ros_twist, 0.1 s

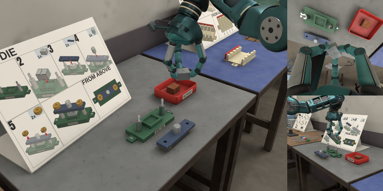R 439 29 168, 0 -1 -100, 9 -100 1, 34, tips 0 -28 153, 15 9 150, -26 15 152. Base. Camera -129 558 549, 70 -49 -52, -57 -82 0

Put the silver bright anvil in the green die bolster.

twist: {linear: {x: 0.021, y: 0.093, z: -0.054}, angular: {x: -0.03, y: 0.01, z: 0.69}}
gripper: {position: 0.019}
thumb: {thumb_x: 0.000, thumb_y: 0.000, thumb_z: 0.000}
index: {index_x: 0.000, index_y: 0.000, index_z: 0.000}
middle: {middle_x: 0.000, middle_y: 0.000, middle_z: 0.000}
cmd_vel: {linear: {x: 0.000, y: 0.000}, angular: {z: 0.00}}
